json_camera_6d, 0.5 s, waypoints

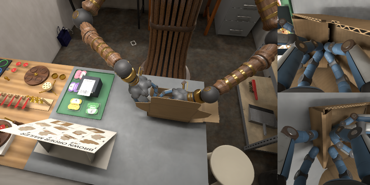R 67 38 890, 49 52 70, 45 53 -72, 43, tips 0 -32 179, 32 0 179, -2 31 179, -32 0 179. L 127 61 908, -76 18 63, 58 -26 77, 10, tips 0 15 178, 15 0 178, 0 -14 178, -15 0 177. Base. Camera 862, -4 -50 -86
{"right": {"position": [0.067, 0.038, 0.890], "rotation": [0.742, -0.670, -0.026, 0.455, 0.531, -0.715], "gripper": 0.043, "thumb": [0.000, -0.032, 0.179], "index": [0.032, 0.000, 0.179], "middle": [-0.002, 0.031, 0.179], "ring": [-0.032, 0.000, 0.179]}, "left": {"position": [0.127, 0.061, 0.908], "rotation": [-0.298, -0.950, -0.089, 0.582, -0.255, 0.772], "gripper": 0.010, "thumb": [0.000, 0.015, 0.178], "index": [0.015, 0.000, 0.178], "middle": [0.000, -0.014, 0.178], "ring": [-0.015, 0.000, 0.177]}, "base": [0.000, 0.000, 0.000]}

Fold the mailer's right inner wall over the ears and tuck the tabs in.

{"right": {"position": [0.071, 0.034, 0.881], "rotation": [0.649, -0.749, -0.130, 0.361, 0.455, -0.814], "gripper": 0.044, "thumb": [0.000, -0.031, 0.179], "index": [0.032, 0.000, 0.179], "middle": [-0.001, 0.032, 0.179], "ring": [-0.032, 0.000, 0.179]}, "left": {"position": [0.118, 0.065, 0.919], "rotation": [-0.297, -0.951, -0.089, 0.580, -0.254, 0.774], "gripper": 0.013, "thumb": [0.000, 0.017, 0.180], "index": [0.017, 0.000, 0.179], "middle": [0.000, -0.017, 0.179], "ring": [-0.017, 0.000, 0.179]}, "base": [0.000, 0.000, 0.000]}
